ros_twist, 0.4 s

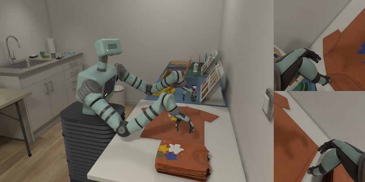R 660 -216 75, 0 0 -100, 100 -1 0, 56, tips 13 5 105, 18 74 106, 3 74 105. L 662 219 75, 0 1 -100, -100 1 0, 57, tips 13 -5 105, 18 -74 106, 4 -74 105. Base. Camera 707 -1239 690, -27 90 -35, 96 28 -3

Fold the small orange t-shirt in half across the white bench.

right_twist: {linear: {x: 0.019, y: -0.002, z: -0.012}, angular: {x: 0.00, y: -0.01, z: 0.00}}
right_gripper: {position: 0.057}
right_thumb: {thumb_x: 0.000, thumb_y: 0.000, thumb_z: 0.000}
right_index: {index_x: 0.000, index_y: 0.000, index_z: 0.000}
right_middle: {middle_x: 0.000, middle_y: 0.000, middle_z: 0.000}
left_twist: {linear: {x: 0.020, y: 0.000, z: -0.012}, angular: {x: 0.00, y: -0.01, z: 0.00}}
left_gripper: {position: 0.057}
left_thumb: {thumb_x: 0.000, thumb_y: 0.000, thumb_z: 0.000}
left_index: {index_x: 0.000, index_y: 0.000, index_z: 0.000}
left_middle: {middle_x: 0.000, middle_y: 0.000, middle_z: 0.000}
cmd_vel: {linear: {x: 0.000, y: 0.000}, angular: {z: 0.000}}
